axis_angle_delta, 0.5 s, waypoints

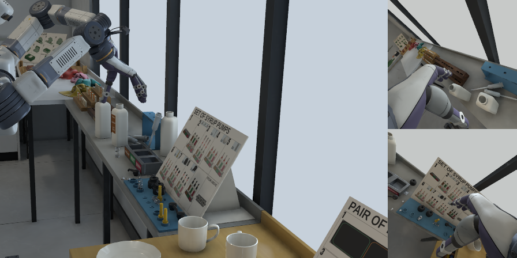R 428 -427 336, 0 0 -100, 100 0 0, 96, tips 15 -12 123, 21 106 124, 4 106 125, -13 107 122, -28 104 102. L 538 207 336, 5 1 -100, -45 -89 -3, 96, tips 15 12 123, 21 -106 124, 4 -106 125, -13 -107 122, -28 -104 102. Base. Camera 44 -1988 659, 36 90 -25, 93 -36 4

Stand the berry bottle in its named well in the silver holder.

right position: 0.0 0.0 0.0
left position: -1.4 1.1 -0.3; rotation: -0.13 0.40 0.91 7.5; thumb: 0.0 0.0 0.0; index: 0.0 0.0 0.0; middle: 0.0 0.0 0.0; little: 0.0 0.0 0.0
